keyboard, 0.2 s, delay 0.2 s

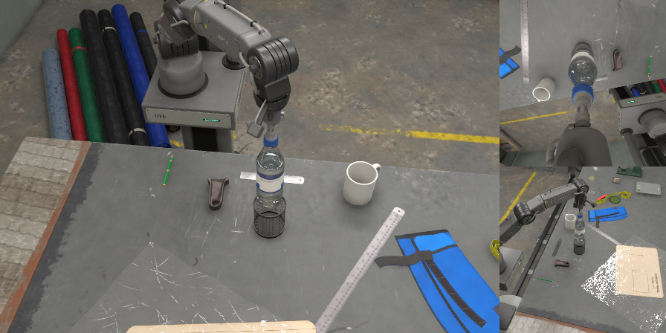R 31 769 734, 0 100 0, -99 0 13, 0. Base. Camera 1104, -1 76 65, 100 2 0

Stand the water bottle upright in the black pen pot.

> d1 f27
